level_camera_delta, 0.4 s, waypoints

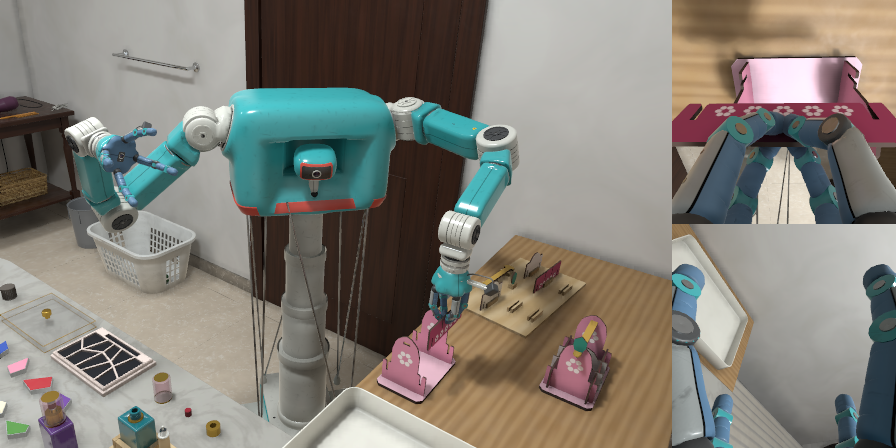R -365 372 1036, 75 7 -65, -60 -35 -72, 126, tips 0 -73 123, 72 0 123, 0 72 123, -72 0 123. L 273 688 1024, 1 100 0, 14 0 -99, 2, tips 0 6 122, 7 0 123, 0 -9 123, -9 0 123. Base. Camera 853, 2 42 91, 100 -4 0

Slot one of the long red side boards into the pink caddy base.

R501500500500500500500 L488544485499499500498t500473476i461500455m499539458r539500456 B500500500
